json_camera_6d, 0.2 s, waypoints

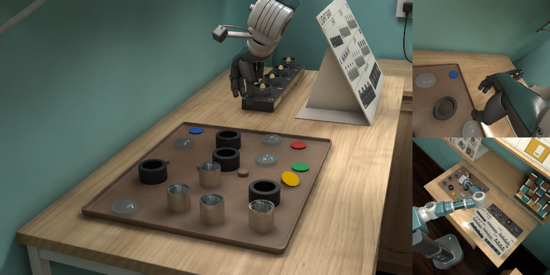R 88 -97 1202, 3 92 40, -29 -37 88, 49, tips 15 16 124, 24 80 125, 6 80 125, -10 40 66, -21 39 59. Base. Camera 494, -3 -92 -39
{"arm": {"position": [0.088, -0.097, 1.202], "rotation": [-0.956, 0.140, -0.259, -0.293, -0.371, 0.881], "gripper": 0.049, "thumb": [0.015, 0.016, 0.124], "index": [0.024, 0.080, 0.125], "middle": [0.006, 0.080, 0.125], "ring": [-0.010, 0.040, 0.066], "little": [-0.021, 0.039, 0.059]}, "base": [0.000, 0.000, 0.000]}

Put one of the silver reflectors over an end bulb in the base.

{"arm": {"position": [0.080, -0.072, 1.153], "rotation": [-0.905, 0.190, -0.379, -0.423, -0.347, 0.837], "gripper": 0.052, "thumb": [0.015, 0.013, 0.125], "index": [0.024, 0.080, 0.125], "middle": [0.006, 0.080, 0.126], "ring": [-0.010, 0.040, 0.066], "little": [-0.021, 0.039, 0.060]}, "base": [0.000, 0.000, 0.000]}
